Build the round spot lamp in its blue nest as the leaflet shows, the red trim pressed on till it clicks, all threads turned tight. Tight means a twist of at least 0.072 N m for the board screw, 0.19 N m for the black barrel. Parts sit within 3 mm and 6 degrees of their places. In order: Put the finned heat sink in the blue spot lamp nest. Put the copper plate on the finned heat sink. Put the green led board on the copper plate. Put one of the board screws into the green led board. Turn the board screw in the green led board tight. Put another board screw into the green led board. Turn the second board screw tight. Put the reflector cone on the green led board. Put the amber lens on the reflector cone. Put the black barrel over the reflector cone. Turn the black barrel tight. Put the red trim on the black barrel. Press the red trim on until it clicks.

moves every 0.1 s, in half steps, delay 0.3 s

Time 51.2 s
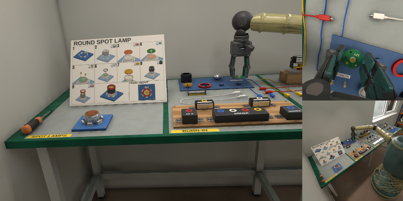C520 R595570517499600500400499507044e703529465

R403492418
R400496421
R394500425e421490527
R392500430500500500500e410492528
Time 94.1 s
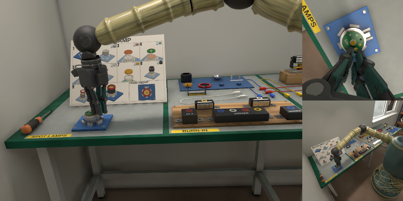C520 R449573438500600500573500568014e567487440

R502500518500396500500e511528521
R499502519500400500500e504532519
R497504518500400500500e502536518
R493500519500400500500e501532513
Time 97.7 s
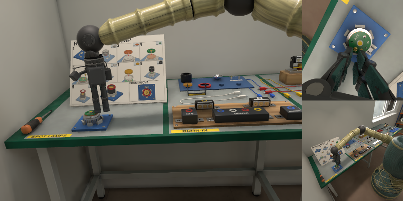C520 R450573444500600500457500590013e569494446

R509496487500580500500
R507498481500600500497
R503498480500602500500e496460477
R499498480500602500500e492460471
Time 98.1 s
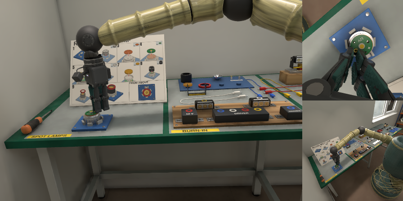C520 R450574444500600500459500591008e569494446

R498496484500582500506
R501498498500508500500
R502498511500434500500
R501502520500402500500
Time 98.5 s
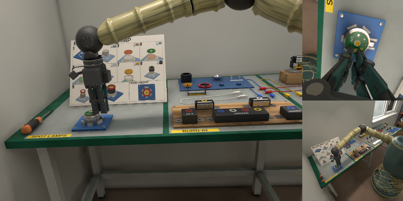C520 R451574440500600500529500596012e568487441

R497500520500396500500
R494500517500398500500
R491502513500404500494
R498502506500468500500e499506502
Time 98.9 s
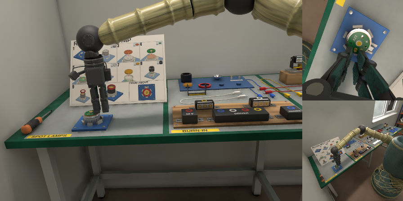C520 R451573444500600500468500595014e569493446

R507500494500550500500
R508498484500592500500
R505498481500600500500
R503498480500602500497e495458474
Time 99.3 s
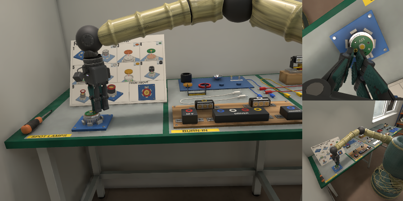C520 R450574445500600500449500586008e569495446

R499498480500602500500
R498498489500554500506
R502498505500474500500
R502498516500418500500
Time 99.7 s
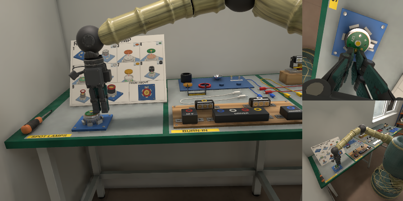C520 R451574440500600500523500597008e568487441

R499502519500400500500
R494502517500398500500
R490500515500398500500
R493500512500422500494
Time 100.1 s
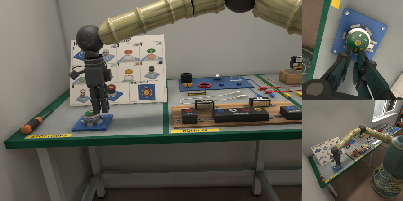C520 R451574443500600500479500598014e569492445

R502500501500500500500e501494498
R508498490500572500500e502468488
R509498482500600500500e500462483
R505498481500602500497e497464480
